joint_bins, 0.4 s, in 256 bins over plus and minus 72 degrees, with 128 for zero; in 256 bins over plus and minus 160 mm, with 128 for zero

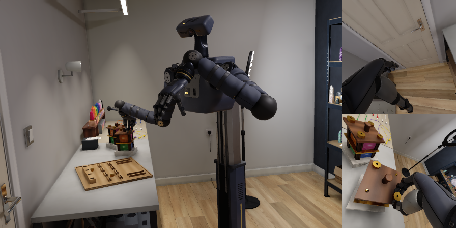R joints -4 31 54 90 -18 -111 82, 168 -708 177, -1 -2 -100, -84 -55 2, 18, tips 15 30 124, 24 63 125, 6 64 125, -10 42 56, -22 41 51. L joints 40 63 -13 129 64 -100 40, 458 319 435, 0 0 -100, -100 0 0, 96, tips 15 12 123, 21 -106 124, 4 -106 125, -13 -107 122, -28 -104 102. Torso joints 910. Base. Camera 1071 1307 625, -52 -84 -16, -84 54 -6

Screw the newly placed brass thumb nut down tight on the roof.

131 129 128 125 126 125 132 9 127 125 129 129 130 129 128 129 129 128 128 128 128 128 128 128 128 128 128 128 128 128 255 128 128 128 128 128 128 128 128 128 128 128 128 128 128 128 128 128 128 128
